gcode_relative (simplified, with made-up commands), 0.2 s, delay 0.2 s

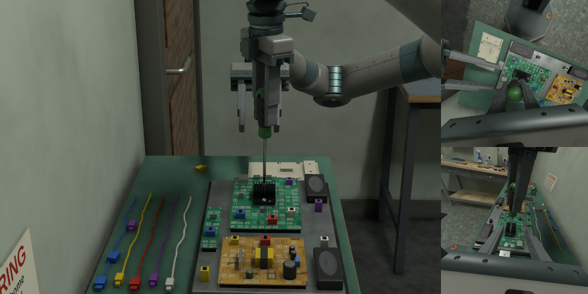R 554 -35 145, -3 88 -47, 100 4 0, 60. L 538 34 189, 0 1 -100, -51 86 1, 33. Base. Camera 497 1234 629, 10 -92 -39, -99 -10 -2

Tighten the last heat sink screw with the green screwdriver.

T2 G91 G1 X0.1 Y0.5 Z0.0 A0.0 B0.1 C-25.6 S22.8
